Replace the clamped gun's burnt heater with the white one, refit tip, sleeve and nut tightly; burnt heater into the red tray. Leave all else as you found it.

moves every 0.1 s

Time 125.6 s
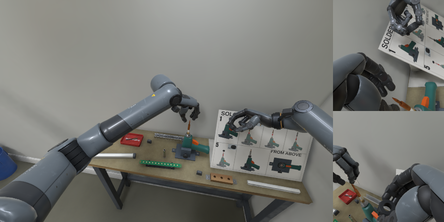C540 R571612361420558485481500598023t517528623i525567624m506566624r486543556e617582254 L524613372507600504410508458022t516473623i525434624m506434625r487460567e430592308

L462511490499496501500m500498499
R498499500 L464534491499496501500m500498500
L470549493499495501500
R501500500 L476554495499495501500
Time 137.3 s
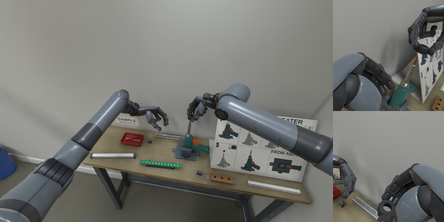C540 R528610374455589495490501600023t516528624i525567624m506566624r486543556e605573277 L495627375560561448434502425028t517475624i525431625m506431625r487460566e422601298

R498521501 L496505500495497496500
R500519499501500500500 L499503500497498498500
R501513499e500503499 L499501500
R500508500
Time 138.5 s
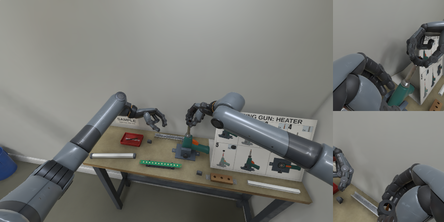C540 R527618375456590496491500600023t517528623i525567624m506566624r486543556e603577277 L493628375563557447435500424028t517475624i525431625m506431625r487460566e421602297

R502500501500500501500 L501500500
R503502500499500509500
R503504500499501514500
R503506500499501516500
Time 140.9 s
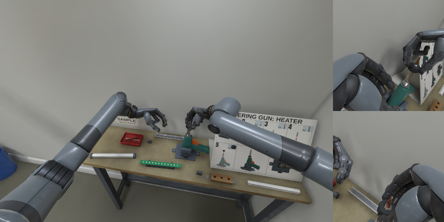C540 R527625375460592497491499600023t517528623i525567624m506566624r486543556e602579277 L494628375563557447435500424028t517475624i525431625m506431625r487460566e421602297

R501519500
R500522499
R500518499
R500513499
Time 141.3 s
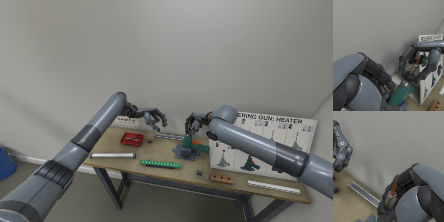C540 R527633375460592497491499600023t517528623i525567624m506566624r486543556e601582277 L493628375563557447435500424028t517475624i525431625m506431625r487460566e421602297

R500509500
R500506500
R500503500
hold
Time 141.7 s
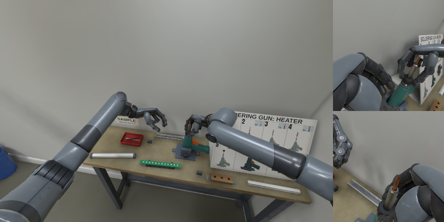C540 R527635375460591497491499600023t517528623i525567624m506566624r486543556e600584277 L494628375563557447435500424028t517475624i525431625m506431625r487460566e421602297

hold
R501500499500507500500
R500500498499516500500
R500501498499526500500
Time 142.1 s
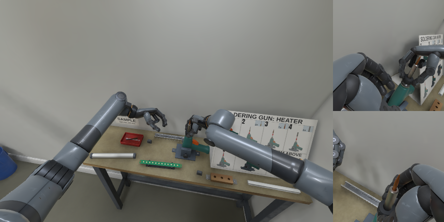C540 R527635375460592503507500600023t517528623i525567624m506566624r486543556e600586275 L494628375563557447435500424028t517475624i525431625m506431625r487460566e421602297

R499500497500533500500e488522495
R499500497501536500500
R498500497501537499500
R498500497500537499500e471516509
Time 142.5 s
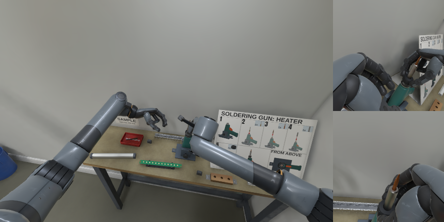C540 R527636374467591524557499582023t517528623i525568624m506566624r486543556e592596274 L494628375563557447435500424028t517475624i525431625m506431625r487460566e421602297

R498500498500537500500
R498500498500536500500
R498499498500536500500e458505515
R497499499500537500500
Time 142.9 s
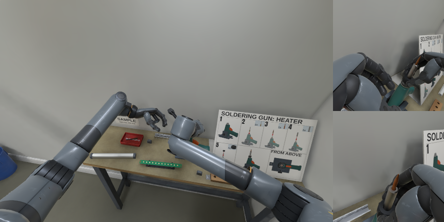C540 R527636374484591538592499540023t517528623i525567624m506566624r486543556e577601280 L494628375563557447435500424028t517475624i525431625m506431625r487460566e421602297

R497500500500535499500
R498499499500529499500
R499499499500520500500t501511497i500495499m500494497
R500500499504510501500t500504499i500498500m500498499
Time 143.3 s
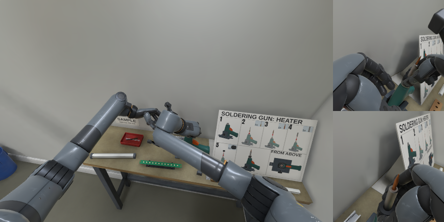C540 R527636374499591541600499503023t516527623i525567624m506566624r486543556e560600284 L494629375563557447435500424028t517475624i525431625m506431625r487460566e422602297

R500501498507500501500t500499500i500501500m500501500e507504497 L500499499
R501501499505490501500i500501500m500501500
R502501500502481501500t500499500i500502500m500502500
R502501500500471500500t500498500i500502500m500502500
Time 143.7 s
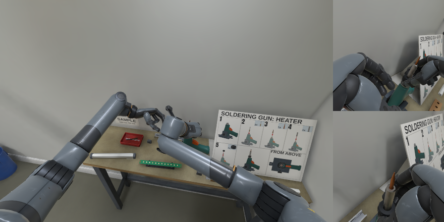C540 R526636374490588546598500522028t516525623i526569624m506569624r486543556e567602282 L493628375563557447435500424028t517475624i525431625m506431625r487460566e421602297

R503500501500463500500i500501500e550498486
R504500501500459500500t500499500i500499500
R503500501500458500500t500499500m500501500r500500501
R502500501499458501500e543484486
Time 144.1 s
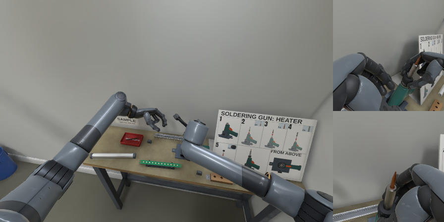C540 R527636375466589532568499574030t516524623i526569624m506570624r486543557e587600275 L493628375563557447435500424028t517475624i525431625m506431625r487460566e421602297

R502499502499458501500i500501500r500499505
R502499503500458501500r500499505
R502499504500459501500r500498504e522469503
R503498503500467501500t501499500r500499503e515468508
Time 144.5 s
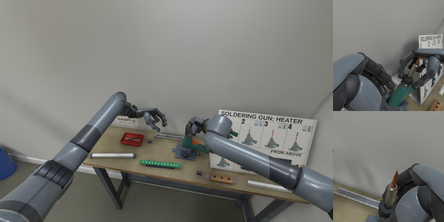C540 R527636375455589506514500599031t516523623i526570624m506571624r487541562e599589274 L493628375563557447435500424028t517475624i525431625m506431625r487460566e421602297

R502497503500476501500t501502500i500498500m500498500r500499505
R501499502500485501500t500504500i500496500m500496500 L500500500
R500498502500491500500
R500499501500495500500t500503500i500501500m500496500
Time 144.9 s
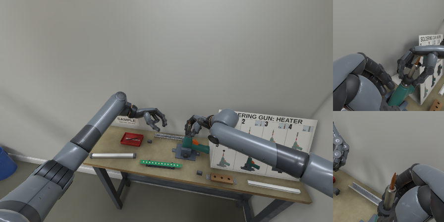C540 R527636375454589497493500600026t516525623i525568625m506568624r487540567e602581277 L493628375563557447435500424028t517475624i525431625m506431625r487460566e421602297

Rt500498500m500496500
R500500499500508500500t501503500i500498500m500499500
R500500498500519500500t501510498i500495499m500497499r500500497
R498500496500530500500t501514497i499493499m500497498
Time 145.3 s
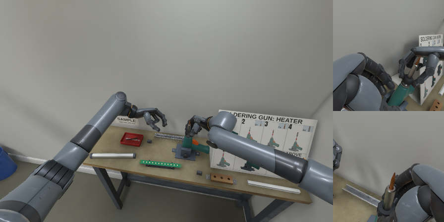C540 R527636375454589505510500599025t516526623i525568624m506567624r487541565e601584275 L493628375563557447435500424028t517475624i525431625m506431625r487460566e421602297

R498500496500539500500t501514497m500495498r500500497e485532492
R498500497501544500500t502514496i499492498m500493497r500500497e476529499
R498500498501545500500t502514496r500500497
R497500498501545500500t503516496i499490498m500491497r500500497
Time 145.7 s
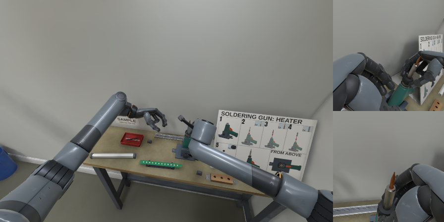C540 R527636374465588532568500574023t516527623i525567625m506567624r487541561e592597274 L493628375563557447435500424028t517475624i525431625m506431625r487460566e421602297

R497499498500545500500r500500497e454515517
R497499499500545499500
R496499500500543499500m500493498r500501497
R497499499500535499500
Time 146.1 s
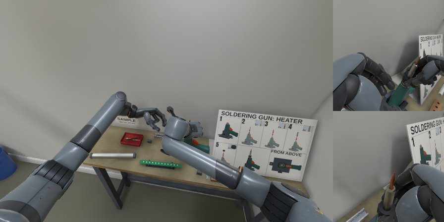C540 R527636374491588546598500519023t516527623i525567625m506566624r487541558e571601281 L493628375563557447435500424028t517475624i525431625m506431625r487460566e421602297

R498499499500526499500
R499500500500514499500r500501499
hold
R500499500
